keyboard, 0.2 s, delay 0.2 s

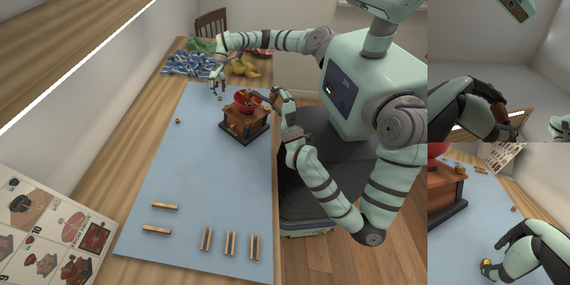R 26 540 765, 25 92 -29, -76 0 -64, 18, tips 13 18 105, 12 61 105, 6 36 62. L 188 392 528, -39 8 92, 7 100 -6, 35, tips 13 -13 104, 20 -58 105, 6 -63 105. Camera 594, 0 76 66, 100 0 0

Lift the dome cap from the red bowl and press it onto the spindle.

R> r4 s1 i5 j5 x1 L> x15
